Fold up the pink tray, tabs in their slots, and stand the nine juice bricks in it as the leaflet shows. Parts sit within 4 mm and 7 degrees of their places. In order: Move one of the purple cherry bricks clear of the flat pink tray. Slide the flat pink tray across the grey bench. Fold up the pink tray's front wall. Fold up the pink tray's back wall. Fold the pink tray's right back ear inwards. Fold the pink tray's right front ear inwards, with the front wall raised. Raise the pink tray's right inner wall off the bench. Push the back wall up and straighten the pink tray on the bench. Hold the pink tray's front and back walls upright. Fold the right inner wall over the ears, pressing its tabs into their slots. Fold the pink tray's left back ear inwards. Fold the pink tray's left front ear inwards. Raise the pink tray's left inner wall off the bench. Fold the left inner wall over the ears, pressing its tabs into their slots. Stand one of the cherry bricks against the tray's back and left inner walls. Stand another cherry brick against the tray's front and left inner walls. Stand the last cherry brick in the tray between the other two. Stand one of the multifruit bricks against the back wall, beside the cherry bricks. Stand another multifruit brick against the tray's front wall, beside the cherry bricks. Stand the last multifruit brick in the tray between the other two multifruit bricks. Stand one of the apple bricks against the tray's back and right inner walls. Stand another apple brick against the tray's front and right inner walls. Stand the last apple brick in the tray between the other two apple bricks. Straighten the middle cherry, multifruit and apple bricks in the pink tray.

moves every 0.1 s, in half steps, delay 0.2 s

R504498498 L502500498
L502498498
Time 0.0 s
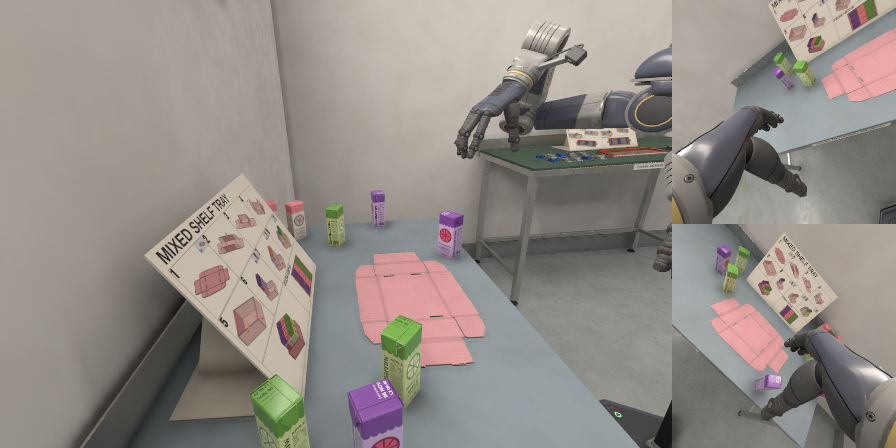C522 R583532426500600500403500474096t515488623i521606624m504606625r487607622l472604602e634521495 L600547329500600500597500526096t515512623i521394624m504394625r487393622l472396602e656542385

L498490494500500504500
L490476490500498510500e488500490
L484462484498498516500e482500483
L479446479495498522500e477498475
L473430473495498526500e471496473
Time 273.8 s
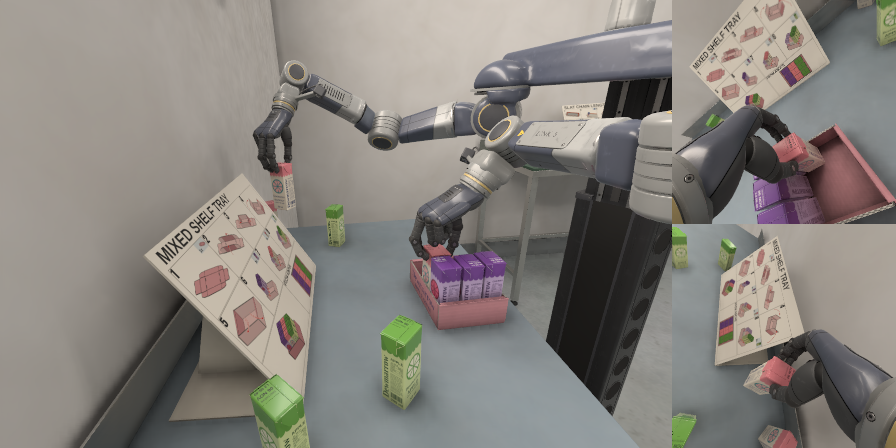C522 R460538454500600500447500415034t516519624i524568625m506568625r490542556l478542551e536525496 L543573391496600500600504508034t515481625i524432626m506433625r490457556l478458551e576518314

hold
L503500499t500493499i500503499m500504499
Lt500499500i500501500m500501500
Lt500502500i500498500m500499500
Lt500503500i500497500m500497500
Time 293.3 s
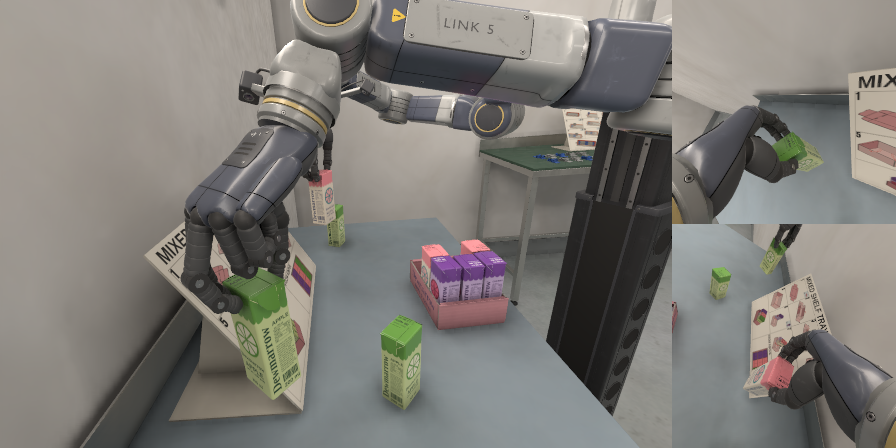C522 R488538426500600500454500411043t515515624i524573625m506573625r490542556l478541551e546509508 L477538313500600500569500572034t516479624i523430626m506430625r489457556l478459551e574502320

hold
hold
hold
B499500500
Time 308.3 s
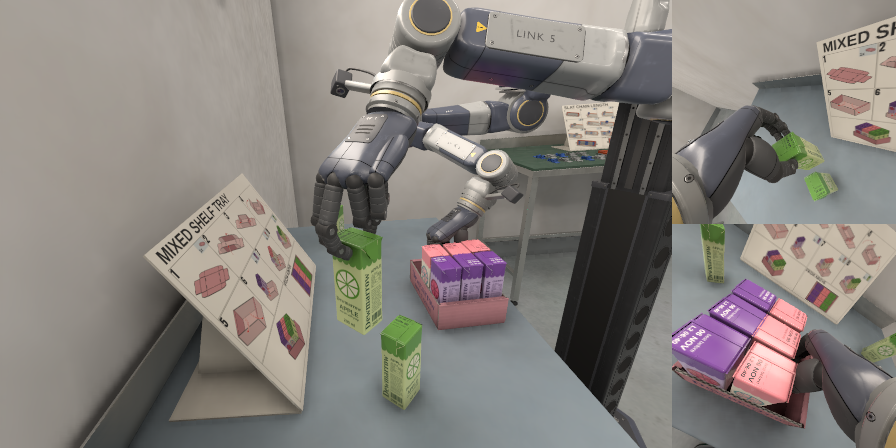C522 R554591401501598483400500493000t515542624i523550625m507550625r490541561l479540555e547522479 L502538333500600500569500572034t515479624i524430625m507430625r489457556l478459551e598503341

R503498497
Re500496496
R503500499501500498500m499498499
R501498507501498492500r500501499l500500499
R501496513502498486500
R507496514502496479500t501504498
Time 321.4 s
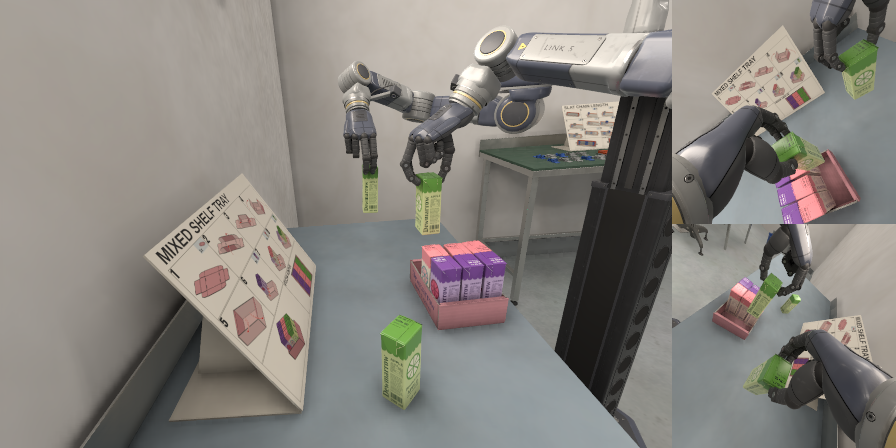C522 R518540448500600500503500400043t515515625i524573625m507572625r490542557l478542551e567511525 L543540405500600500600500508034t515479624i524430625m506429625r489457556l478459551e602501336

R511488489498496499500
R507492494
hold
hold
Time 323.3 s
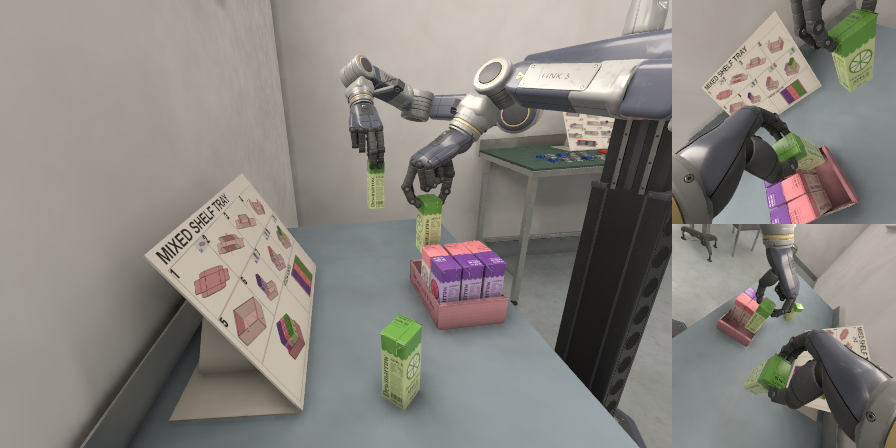C522 R520538446500600499507499400043t515515625i524573625m507572625r490542556l478542551e566510524 L543553404500600500600500508034t515479624i524430625m506429625r489457556l478459551e602506334

L504546500498500504500e498522499
L500544504498500506500e497516503
L498542506498500506500
L497536503
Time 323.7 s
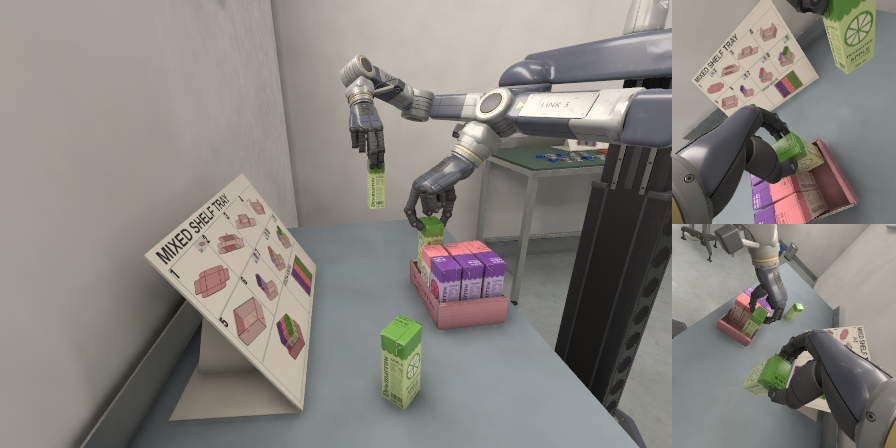C522 R520538446500600499507499400043t515515625i524573625m507572625r490542556l478542551e566510524 L544564404498600499600502508034t515479624i524430625m506429625r489457556l478459551e602512333

Rt499513498r499501500 L497526501
L501520498501500503500
L501510498
hold
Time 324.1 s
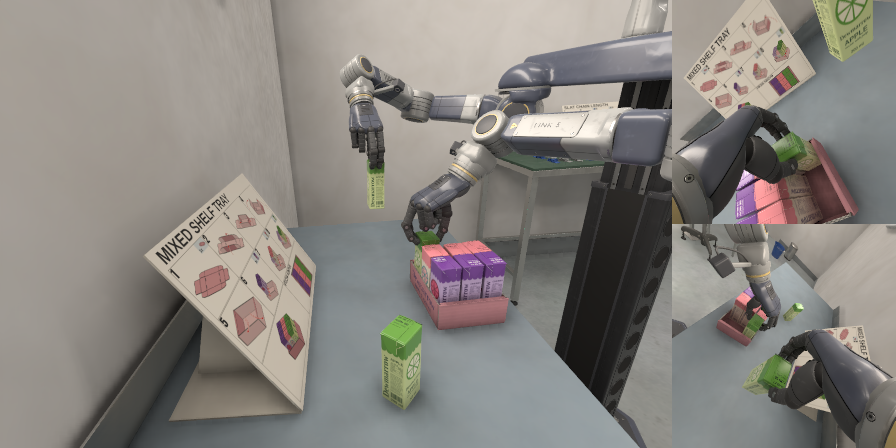C522 R520538446500600499507499400043t515515624i524573625m507572626r490543556l478542551e566511524 L543572405496600499600504508034t515479624i524430625m506429625r489457556l478459551e601517334

Rt501512498
hold
Lt500492499i499504500m501504499
Lt500497500i500501500m500501500
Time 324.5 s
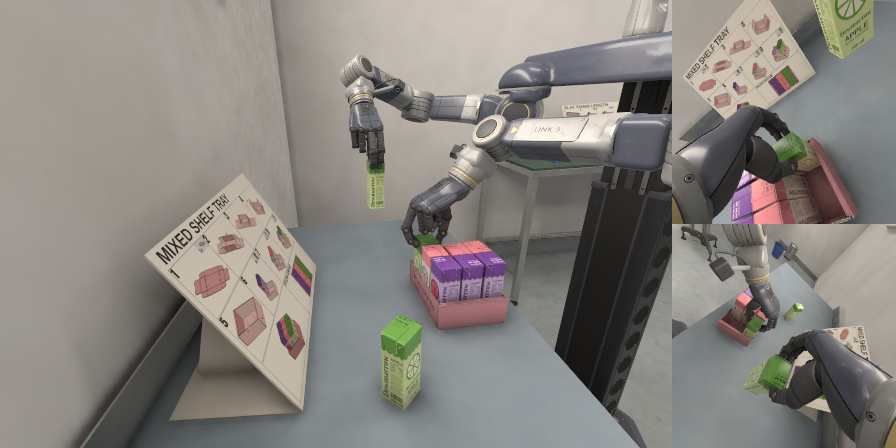C522 R520538446500600499507499400043t514515624i524573625m507572626r489543556l478542551e566511524 L543573405495600499600505508034t515479624i524430625m506429625r489457556l478459551e601518334

Lt500501500i500499500m500499500
Lt500502500i500498500m499498500
Lt500503500i500497500m500497500
Lt500504500i500496500m500496500
Lt500511500i500488500m500488500r500500503l500500503
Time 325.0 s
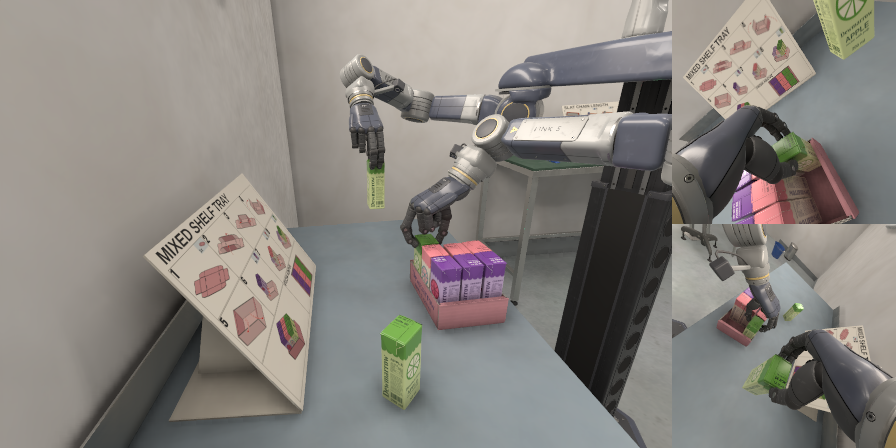C522 R520538446500600499507499400043t515515624i524573625m507572626r489543556l478542551e566511524 L543573405495600499600505508037t515481624i524428625m506428625r489457556l478459551e601518334

Lt500519500i500481500m500481500r500501504l500501503
Li500482500m500482500r500502507l501502506
Lr500501504
Lm500496500r500499503l500500503
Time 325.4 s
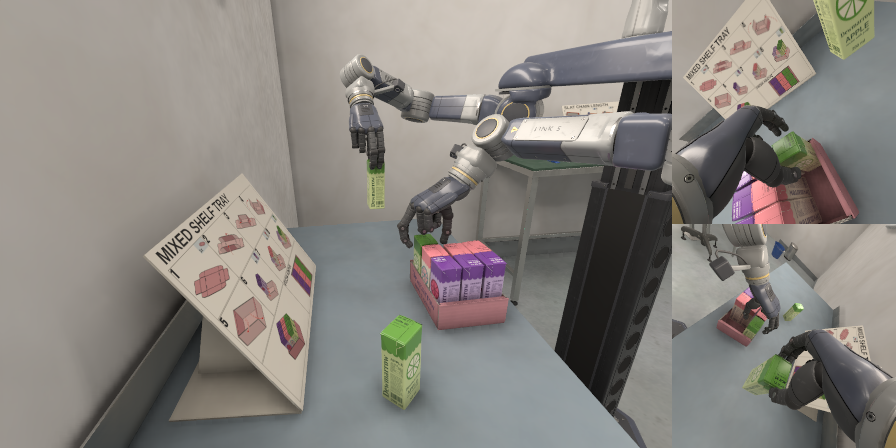C522 R520538446500600499507499400043t515515624i524573625m507572626r489543556l478542551e566511524 L543573405495600499600505508061t515492624i524415626m506415625r490458559l478459553e601518334

Rt502513499 Lr500500502l500500502
Lr500500502
hold
L503496497r500501501l501500501
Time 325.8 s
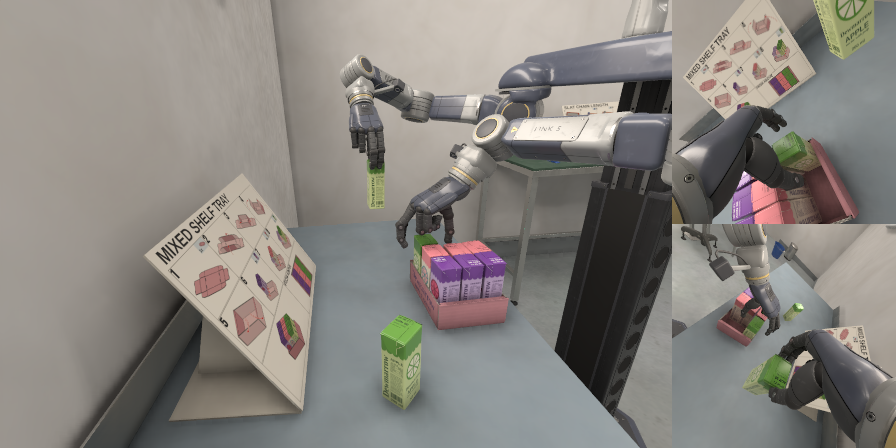C522 R520538446500600499507499400043t515515624i524573625m507572626r489543556l478542551e566511524 L543573405495600499600505508082t515502624i524405626m506405625r490459564l478461558e601518334

L503474497500502500500r500501501
L501452492
L493458471500508500500r500500501
L482476445500518500500
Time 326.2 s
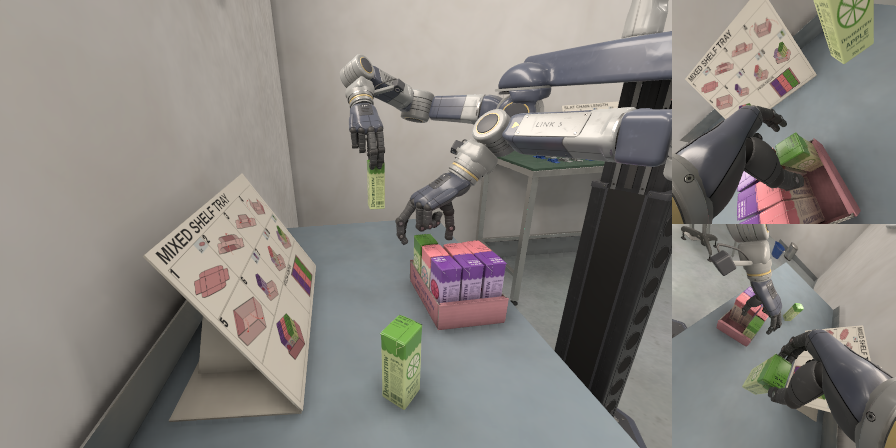C522 R520538446500600499507499400043t516515625i524573625m507572626r489543556l478542551e566511524 L543570404495600499600505507082t515502624i524405626m506405625r490460565l479461559e602517333

L470492416499526497500e553500440
R503496497502500501500 L462498395499534497500e560506440
L458500383501538498500
R504498500 L457500376501540498500
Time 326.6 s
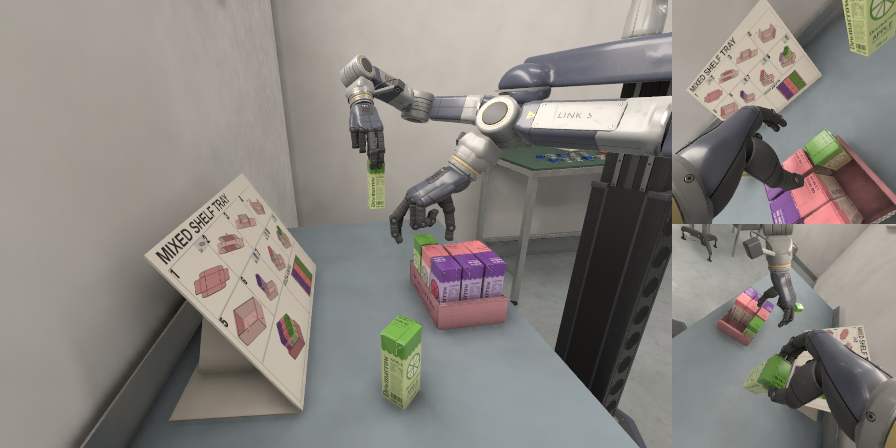C522 R520538446500600500507500400043t516515625i524573625m507572626r489543556l478542551e566511524 L537565390497600499600503491082t515502624i524405626m506405625r490460566l479461559e609515325

L456502373501542498500
L455502375498542499500
Rt500512498 L456502382498538499500
L460502392498536499500
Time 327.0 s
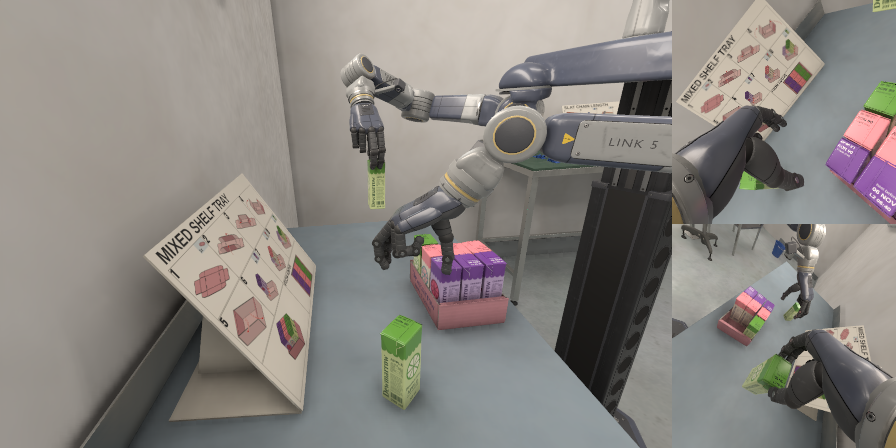C522 R520538446500600500507500400043t516515625i524573625m507572626r489543556l478542551e566510524 L526566362499600501592501462082t515502624i524405626m506405625r490460566l479461559e620521316

L471502414498530499500
L479500437498522499500
L487498458498514499500
L494498474499508502500
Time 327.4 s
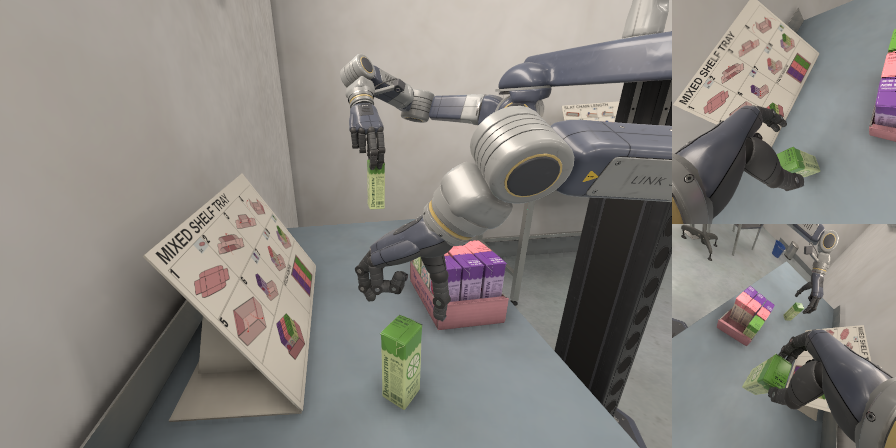C522 R520538446500600500507500400043t516515624i524573625m507572626r489543556l478542551e566510524 L518566341500600501580500440082t515502624i524405626m506405625r490460566l479461559e615526320

L499498487499504502500
L502498494
hold
hold
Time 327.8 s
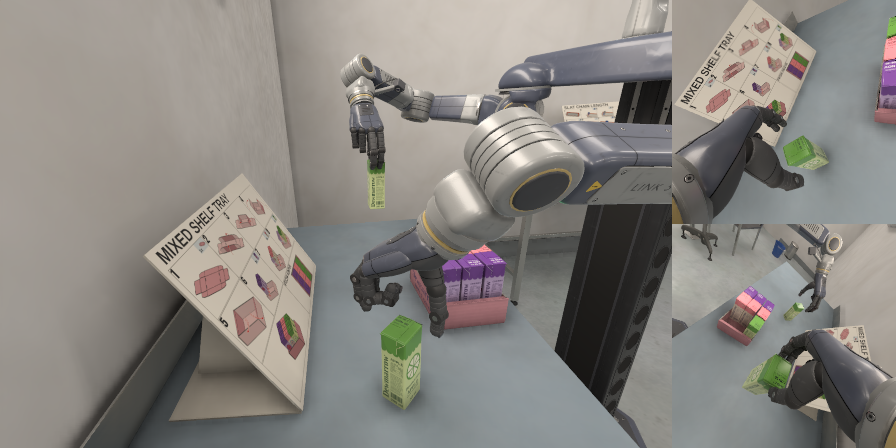C522 R520538446500600500507500400043t516515624i524573625m507572626r489543556l478542551e566510524 L516566336500600501577500436082t515502624i524405626m506405625r490460566l479461559e611525323

L506516500500504500500t500496500i500503500m500503500e498502504
L509532499500506500500t500487500i500511500m500512500
L507536499500504500500t500487500i500511500m500512500
L504530500t500488500i500511500m500512500
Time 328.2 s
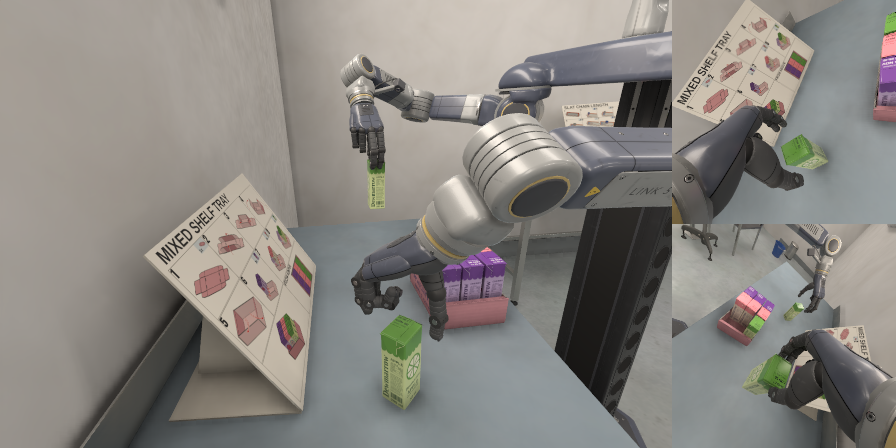C522 R520538446500600500507500400043t516515624i524573625m507572626r489543556l478542551e566510524 L516568336500600500576500435080t515501624i524405626m506405625r490460566l479461559e611525323

L504518502t500489500i500511500m500512500
Lt500490500i500512500m500512500
Lt500491500i500512500m500512500
Lt500491500i500511500m500502500
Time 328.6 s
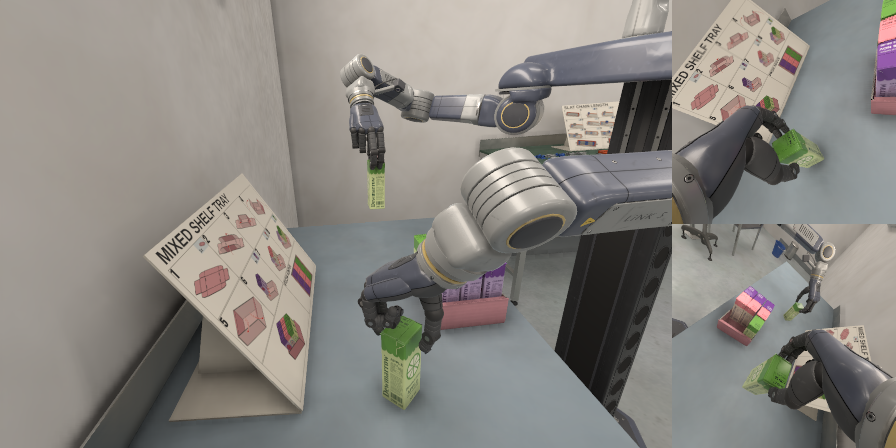C522 R520538446500600500507500400043t516515624i524573625m507572626r489543556l478542551e566510524 L517574336500600500575500433045t515483624i524422626m506423626r490460566l479461559e611528324

Lt500501500i500501500m500500499
Lt501497499i499501499m500503499r500500499
Lt502493498i499504498m500506498r500500497l500500498
Lt502489498i499506499m500506499
